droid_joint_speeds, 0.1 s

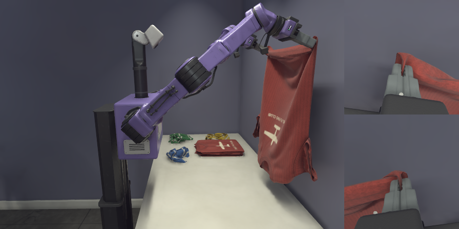R joints 134 26 83 57 -75 -79 56, 698 -198 1521, 90 0 -44, 0 -100 0, 4. L joints 124 28 102 58 -85 -88 56, 695 224 1522, 90 0 -44, 0 -100 0, 4. Torso joints 825. Base. Camera 228 -1051 1456, -3 98 -21, 100 3 -3

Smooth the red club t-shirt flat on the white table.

[-0.25, 0.04, 0.00, 0.11, -0.36, 0.31, 0.08, 0.98, -0.25, 0.10, -0.04, 0.12, -0.24, 0.39, -0.07, 0.99, -0.003, 0.000, 0.000, 0.00]
